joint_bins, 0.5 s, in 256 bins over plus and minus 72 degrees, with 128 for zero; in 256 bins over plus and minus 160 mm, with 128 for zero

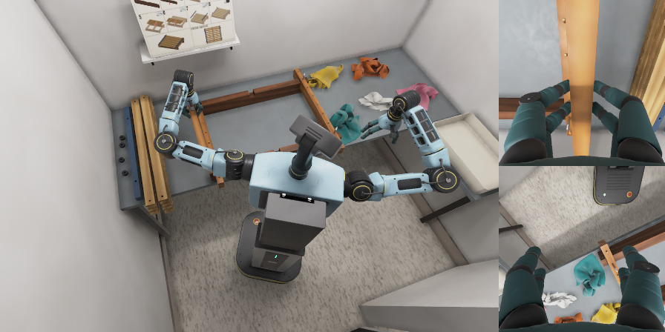R joints 145 80 -117 117 -69 110 128, 363 -348 316, 0 0 -100, 0 100 0, 112, tips 19 -66 131, 19 66 131, -19 66 131, -19 -66 131. L joints 67 88 -53 92 90 -105 -58, 400 523 226, -1 0 -100, -48 88 1, 23, tips 19 19 130, 19 -20 131, -19 -20 131, -19 20 130. Torso joints 681. Base. Camera -385 110 1245, 47 7 -88, 18 -98 2

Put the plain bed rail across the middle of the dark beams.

126 128 130 128 128 128 128 255 128 128 128 128 128 128 128 128 128 128 128 128 143 105 114 138 127 126 160 19 128 129 129 128 128 127 128 128 128 128 128 128 128 128 128 128
